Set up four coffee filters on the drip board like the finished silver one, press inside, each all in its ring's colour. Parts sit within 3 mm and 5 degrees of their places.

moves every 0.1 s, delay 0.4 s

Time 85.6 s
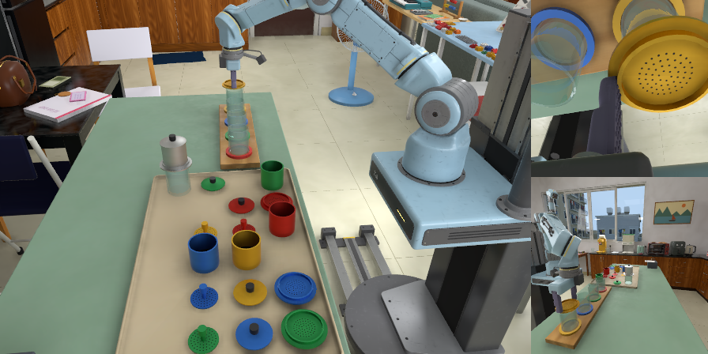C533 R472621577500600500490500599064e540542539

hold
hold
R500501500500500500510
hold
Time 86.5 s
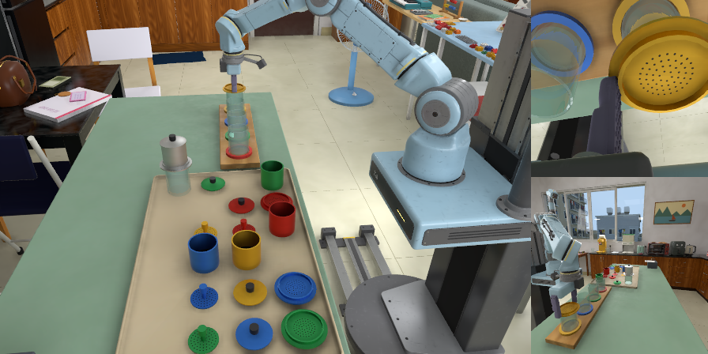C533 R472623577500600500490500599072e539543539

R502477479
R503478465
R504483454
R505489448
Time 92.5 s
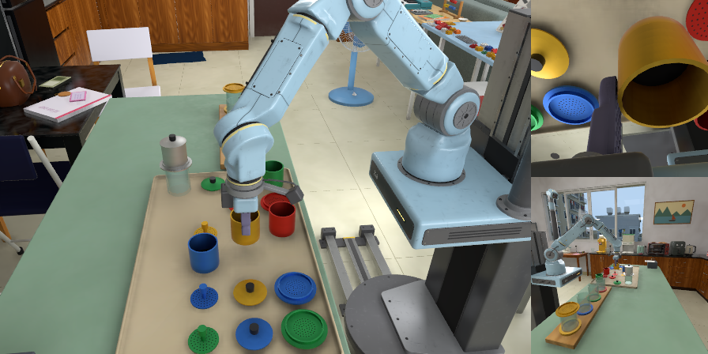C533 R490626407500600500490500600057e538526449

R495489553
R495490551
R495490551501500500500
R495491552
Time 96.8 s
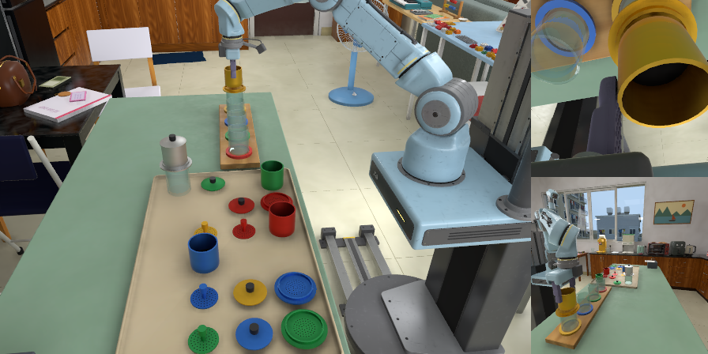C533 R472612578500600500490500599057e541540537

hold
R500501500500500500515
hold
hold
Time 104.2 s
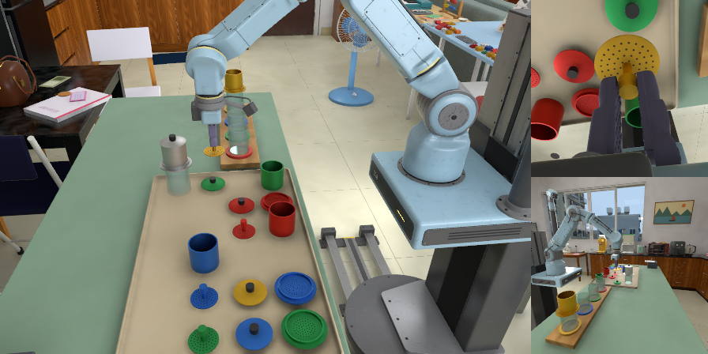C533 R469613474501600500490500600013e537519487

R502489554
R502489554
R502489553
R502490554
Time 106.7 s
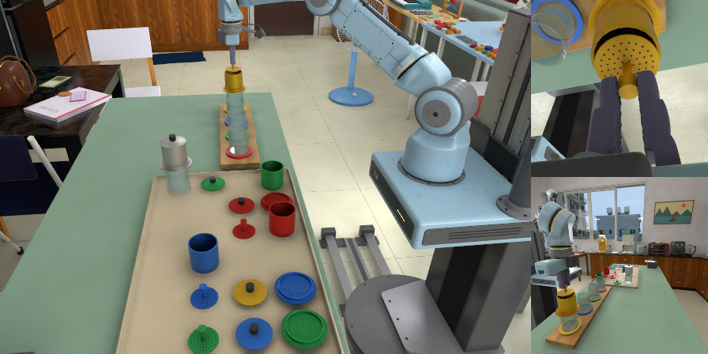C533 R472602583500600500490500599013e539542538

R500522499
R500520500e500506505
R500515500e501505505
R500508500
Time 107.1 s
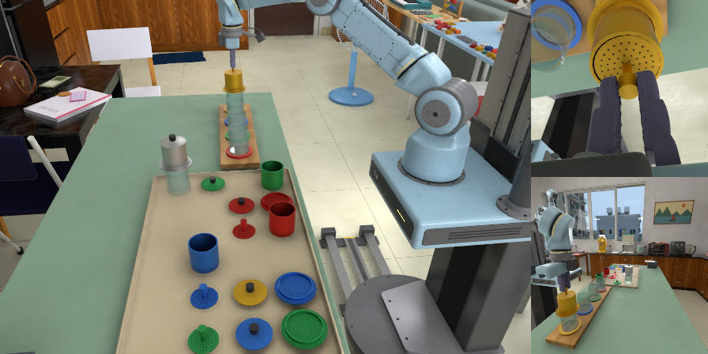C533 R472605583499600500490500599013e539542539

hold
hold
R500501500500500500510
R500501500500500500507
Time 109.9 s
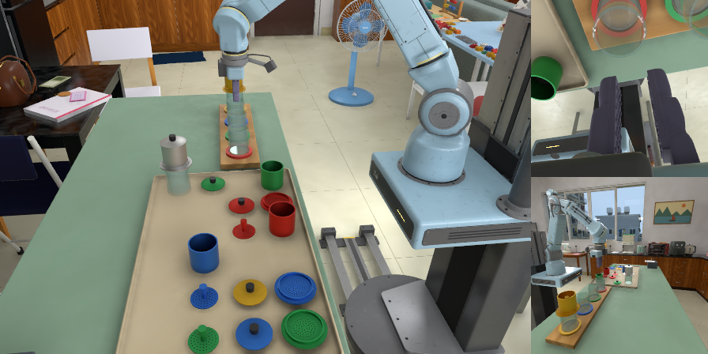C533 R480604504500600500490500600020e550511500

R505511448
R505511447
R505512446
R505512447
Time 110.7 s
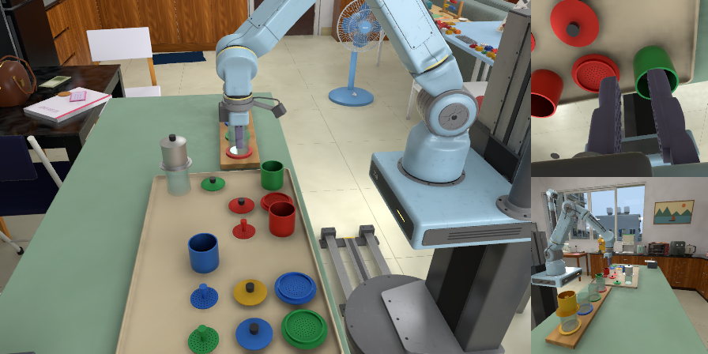C533 R485614458500600501490499600020e545513478

R505513448
R505513448
R505513448e491516471
R505513448e492518471
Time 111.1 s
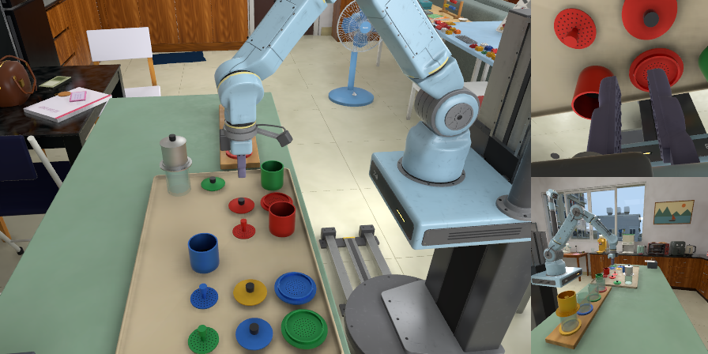C533 R487619437500600501490499600020e543516469

R504514448
R505515447
R505516449
R505517453
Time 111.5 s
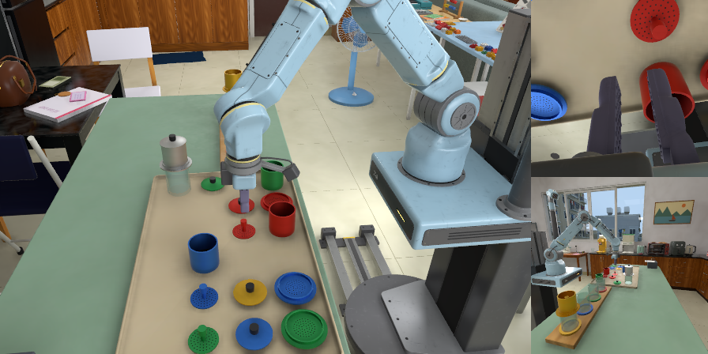C533 R490624414500600501490499600020e539522455

R503516463
R502515477
R501511488
R501506495
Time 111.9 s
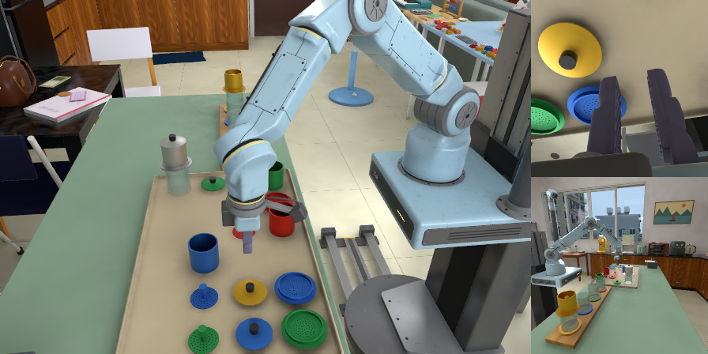C533 R492631392500600501490499599020e537532441

hold
hold
hold
R499507500500500500509
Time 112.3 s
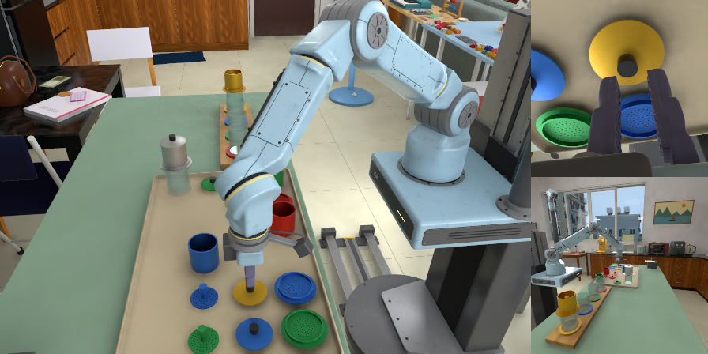C533 R493637380500600501490499600020e536540432

R499514500
R500514500
R501509500499500500500
hold
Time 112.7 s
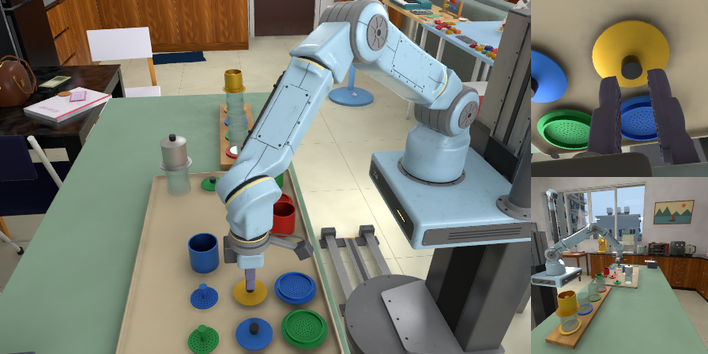C533 R493638380500600501490499599020e536540432

hold
hold
R499500500500500500472
hold
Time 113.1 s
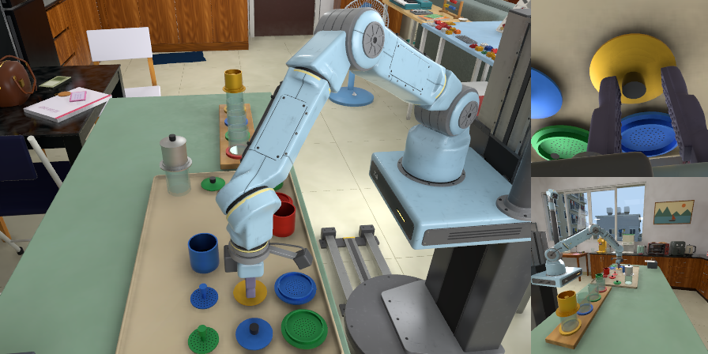C533 R494643380500600500490500600029e535543431

hold
hold
hold
hold
R500499500
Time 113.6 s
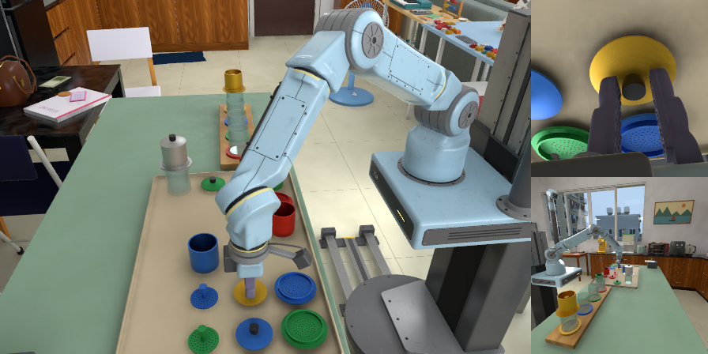C533 R493643380500600500490500600016e534543431

R500490502
R500480507
R499473520
R497472533
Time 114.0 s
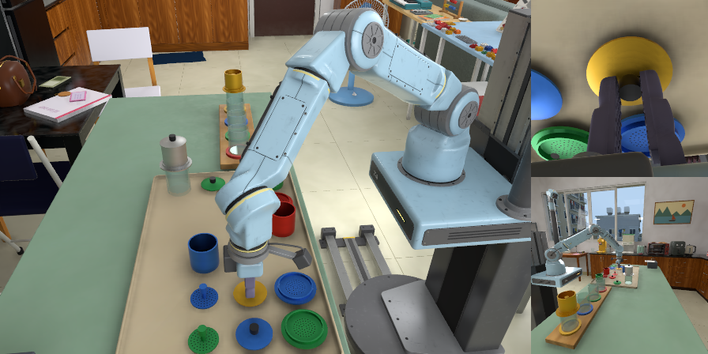C533 R493643380500600500490500600015e534543431

R496474544
R495478550
R495482552
R495484553
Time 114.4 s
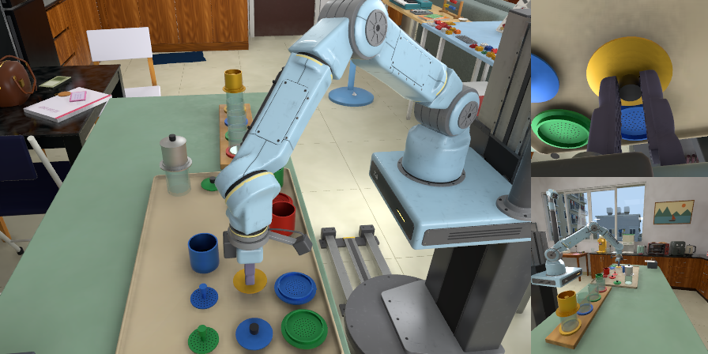C533 R493635384500600500490500600015e536537435

R495486553e505482535
R495487553e505484535
R495488554e506486533
R495488554
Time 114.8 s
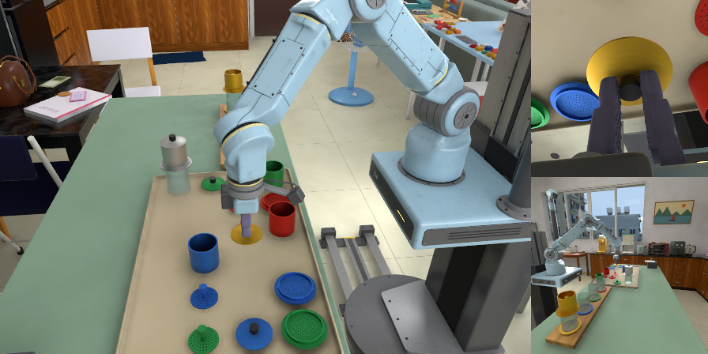C533 R490625408500600500490500600015e539523453

R495489554
R495490555
R495491555
R494491554
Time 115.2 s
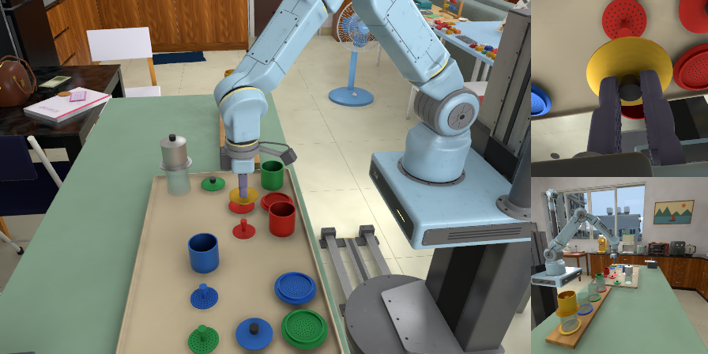C533 R488619431500600500490500600015e542516468

R495491554501500500500
R495492555
R495492555
R495492555
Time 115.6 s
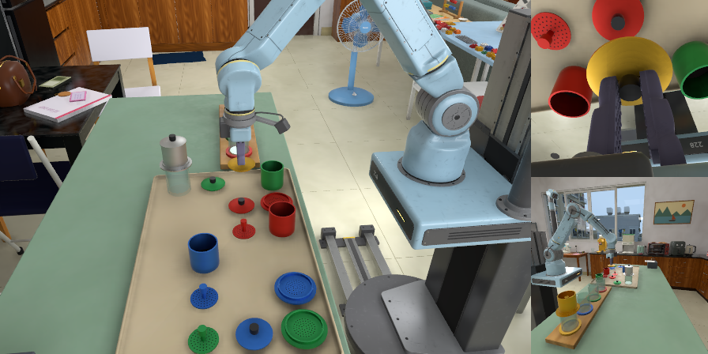C533 R486615453500600500490500600015e545513478

R495492556
R494493555
R494493554
R495493554e502505527
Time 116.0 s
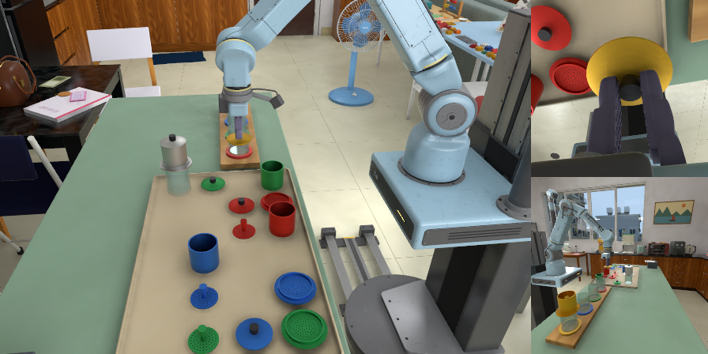C533 R483611479500600500490500599015e548511491

R495493556
R495494555
R495494555
R495493554
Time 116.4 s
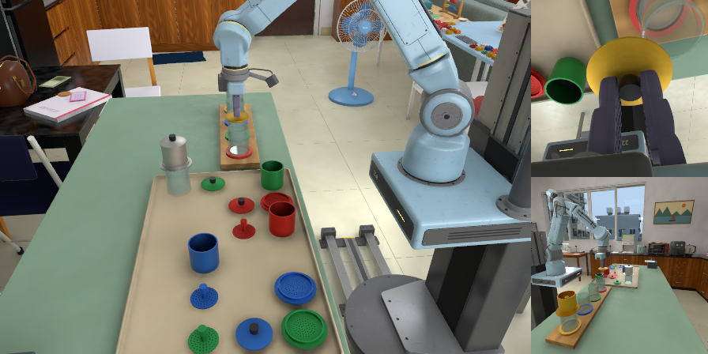C533 R480608501500600500490500599015e549512499

R495494555
R495494555
R495495556
R495495556
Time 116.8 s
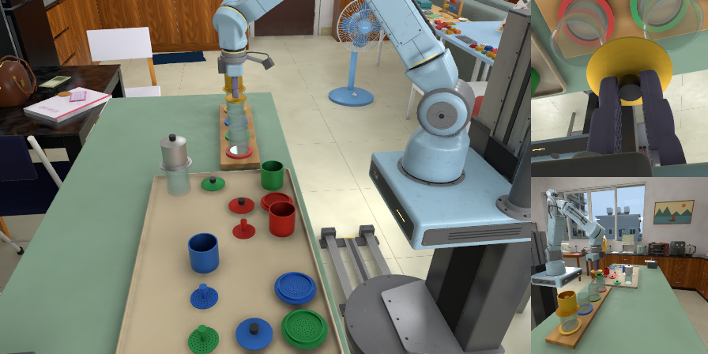C533 R478605525500600500490500599015e549516511

R495496554
R495497554
R495499552
R496502547
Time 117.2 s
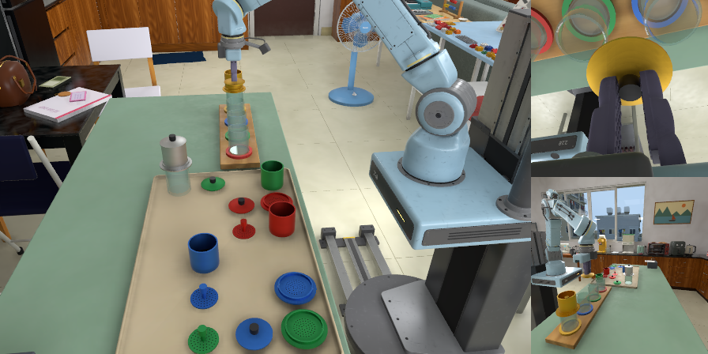C533 R475602549500600500490500599015e547522522

R497506532
R498509519
R499506509
hold
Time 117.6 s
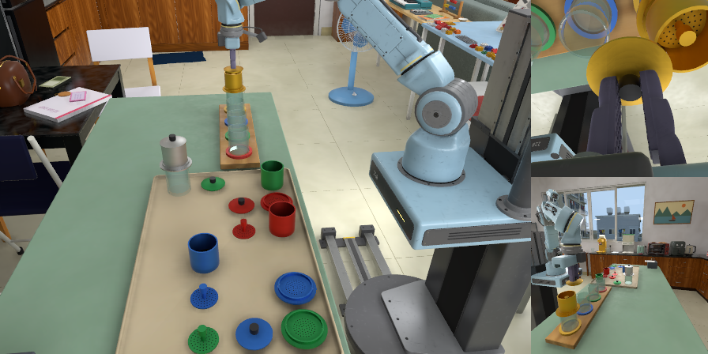C533 R473601573500600500490500599015e542534533

hold
hold
R499503499
R499507499
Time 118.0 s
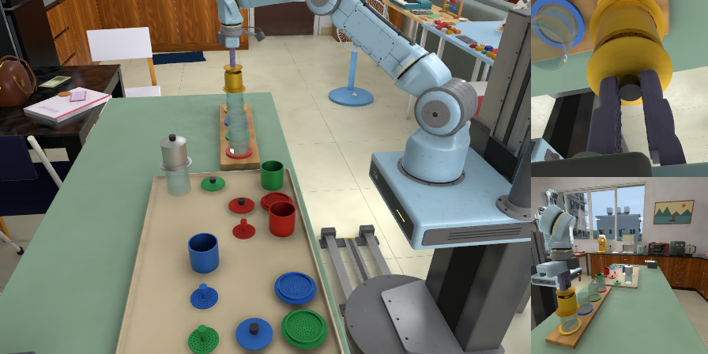C533 R472604583500600500490500599015e539542538

R499509499
R500508500
R500505500
hold
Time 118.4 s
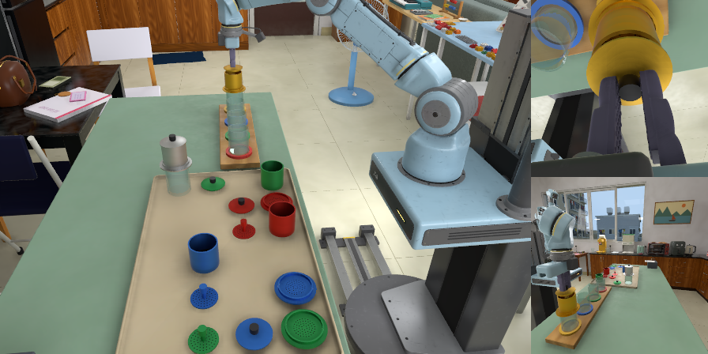C533 R471605583500600500490500599015e539543538

hold
R500501500500500500540
R500501500500500500540
R500501500500500500540
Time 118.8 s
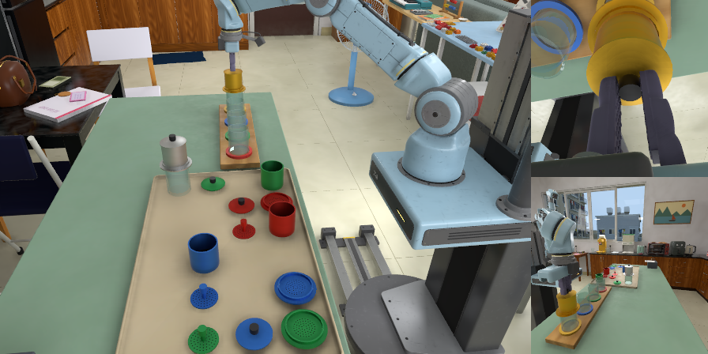C533 R471607583500600500490500599015e539543539

R500500500500500500540
R500499500500500500537
hold
hold
hold
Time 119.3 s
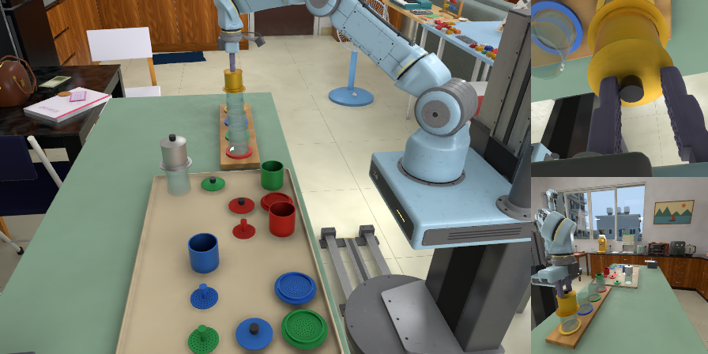C533 R471608583500600500490500599035e539543539

R500495499
R501486497
R502482488
R505484474
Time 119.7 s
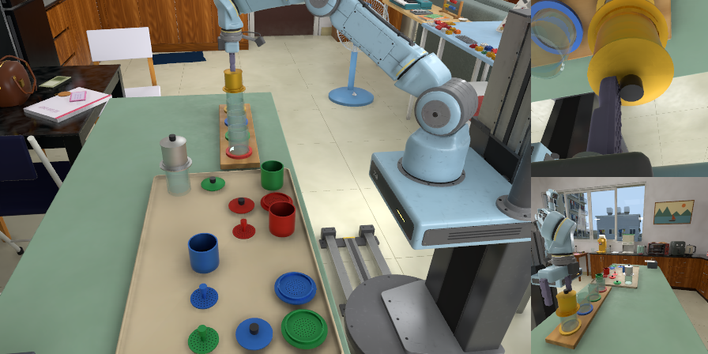C533 R471607583500600500490500599072e539543539

R507489460e515466481
R509494452
R510499448
R511502445
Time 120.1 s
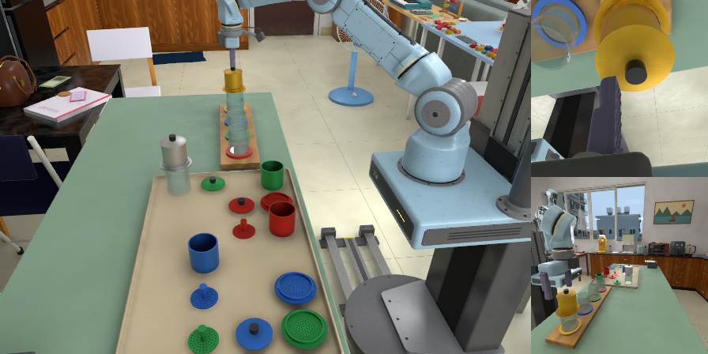C533 R472602581500600500490500599072e540540537

R511503446
R510504446
R510505447
R510506447
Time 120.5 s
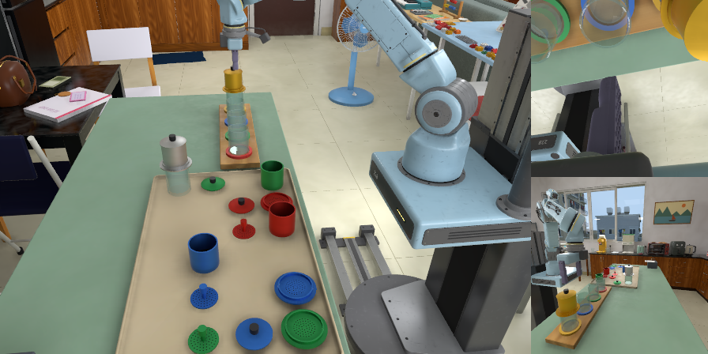C533 R476600561500600500490500599072e547525527

R510506447
R510507447
R511508447
R511508447
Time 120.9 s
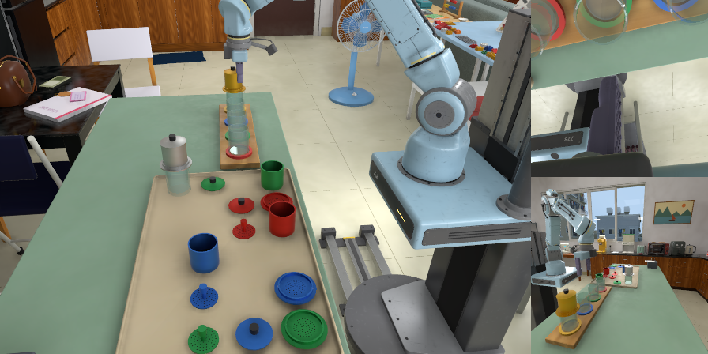C533 R481602537500600500490500600072e552515515

R510507447
R510508447
R510508446e501497481
R510509446
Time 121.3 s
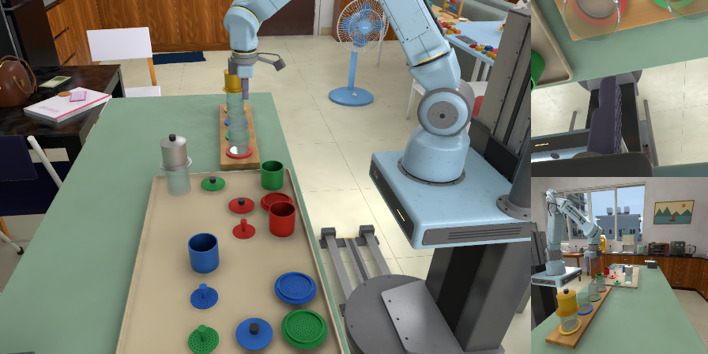C533 R486605514500600500490500600072e554510504

R510509448
R510509446
R510509446
R510509448
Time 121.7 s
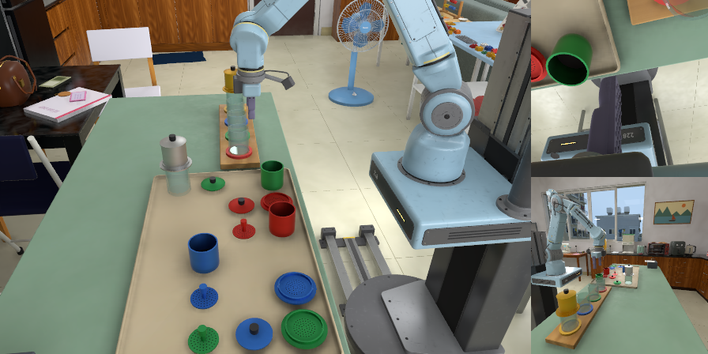C533 R491608490500600500490500600072e555507495

R511509446
R511509447
R510510447
R510510447
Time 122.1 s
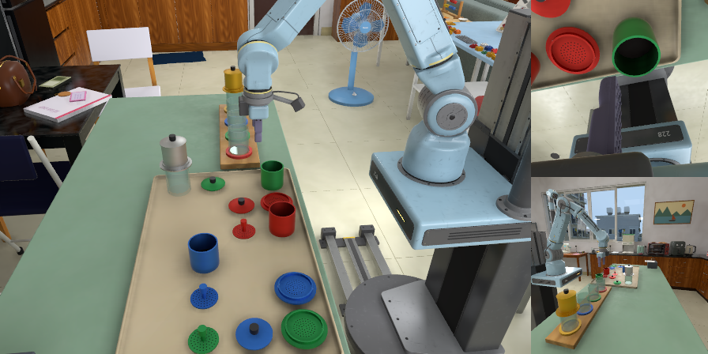C533 R496612467500600501490499600072e554507485

R511510446
R511511447
R510511448
R510512447
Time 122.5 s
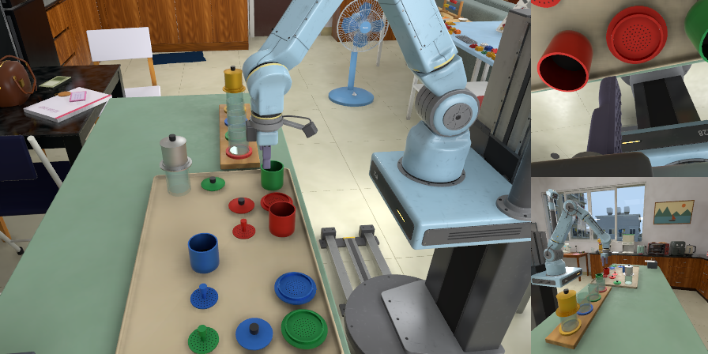C533 R501616444500600501490499600072e552509473

R510513448
R510514448e493517469
R510515447
R510516448
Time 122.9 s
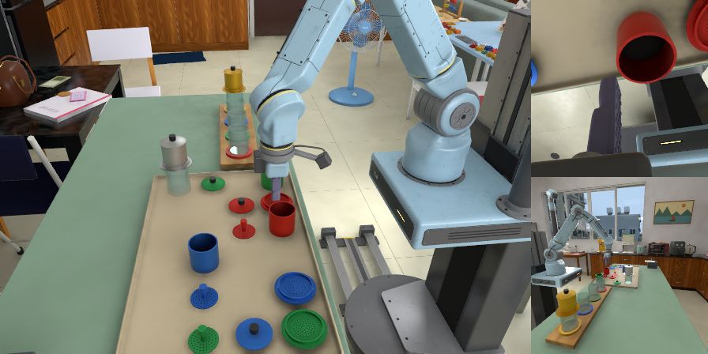C533 R506621420500600501490499600072e549513459

R510518451
R509520456
R507521466
R504519479
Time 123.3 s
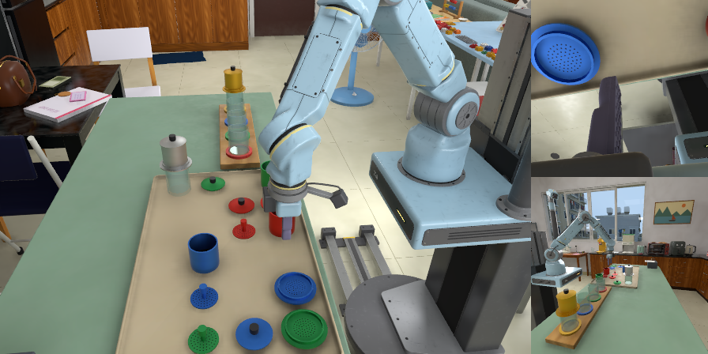C533 R510627398500600501490499600072e546521445

R501514491
R500506498
hold
hold
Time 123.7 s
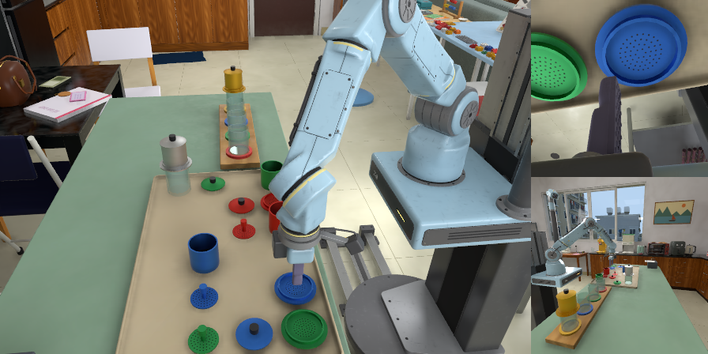C533 R514636379500600501490499599072e546530431

R500507500
R500514500
R500512500
hold
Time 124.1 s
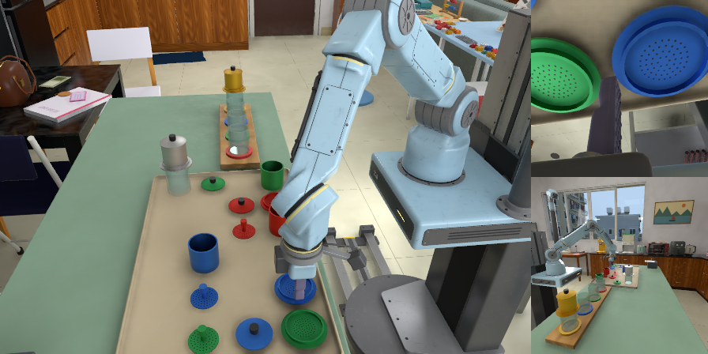C533 R515639376500600501490499600072e545533428

hold
R500500500
hold
hold
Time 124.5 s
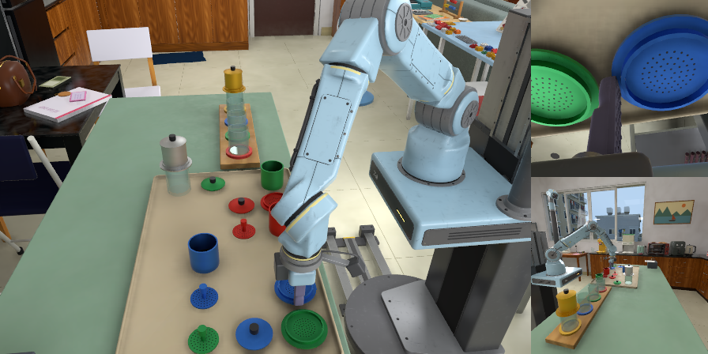C533 R515643376500600501490499599072e544535427

R500501500500500500460
R500500500500500500460
R500500500500500500460
R500500500499500500460
R500500500500500500490
R500500500500500500490
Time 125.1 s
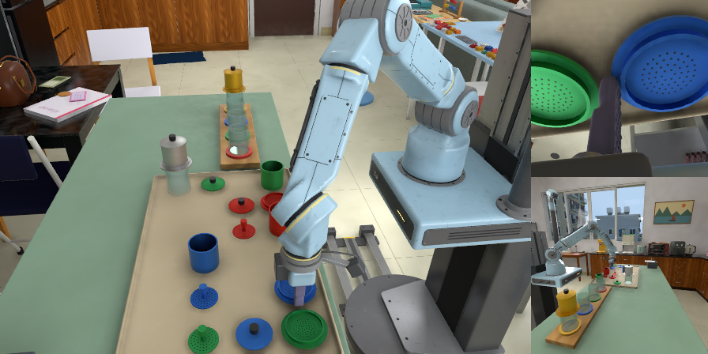C533 R515644376500600501490499600068e544535427

R500495500500500500490
R500486502
R498476509
R496469521
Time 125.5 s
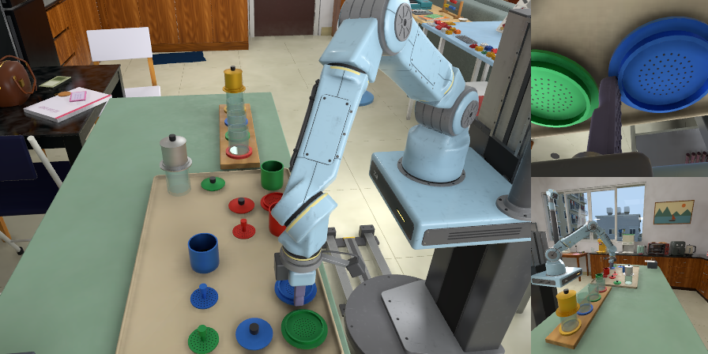C533 R515643377500600501490499600064e544535427

R493468533
R491473541
R490479545
R490483548
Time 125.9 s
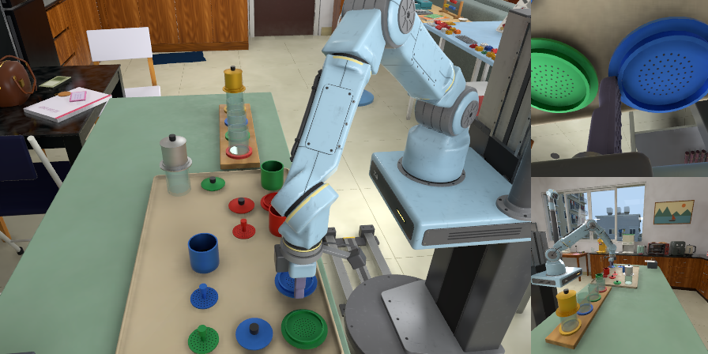C533 R515638378500600501490499600064e545531430

R490486550e501483536
R489489551
R489491551
R489492550
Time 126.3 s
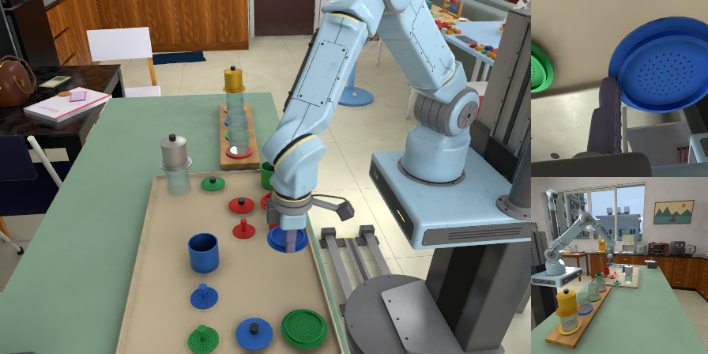C533 R511626395500600500490500600064e548520444

R489493551
R489494551
R489494551
R489496551
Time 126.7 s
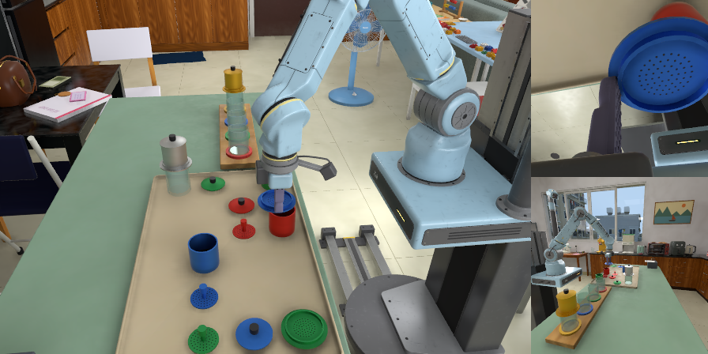C533 R506621417500600500490500599064e549514459

R489496551
R489496551
R490497551
R489498551
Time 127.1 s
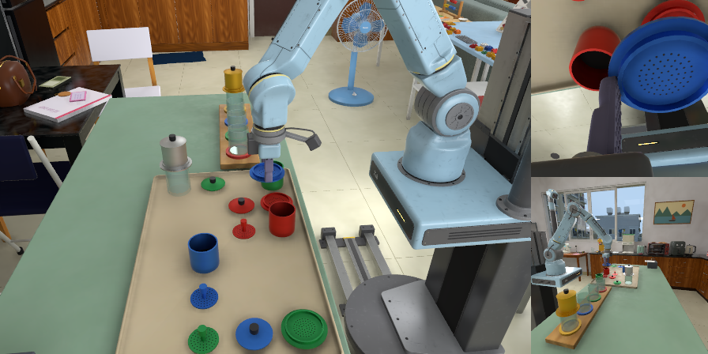C533 R501618439500600500490500599064e550510471

R489497552
R489497552
R489498552
R489499551
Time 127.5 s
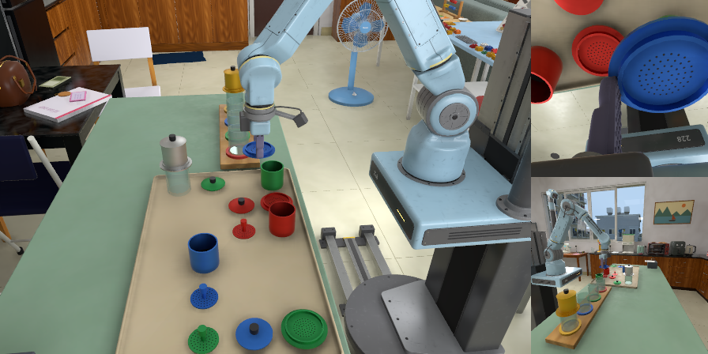C533 R496616462500600500490500599064e551509482

R489499551e498506527
R489498551
R489498551
R489499552
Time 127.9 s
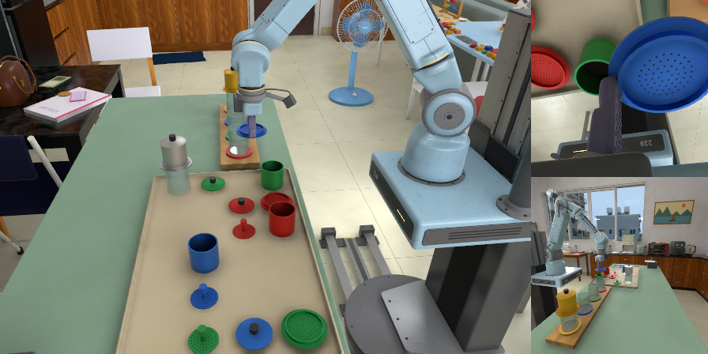C533 R490615485500600500490500599064e551510493

R489500552
R490500551
R490500552
R489501553
